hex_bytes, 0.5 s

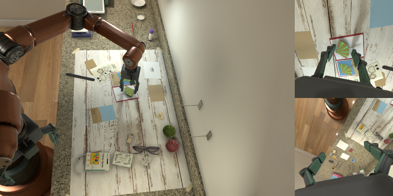R -238 711 242, 0 100 0, 61 0 79, 138. L 30 1155 836, 0 100 0, -99 0 14, 64. Camera 1197, 10 82 56, 99 -12 0

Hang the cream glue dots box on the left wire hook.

800800800800800800000C3589E5F880C801B6479D
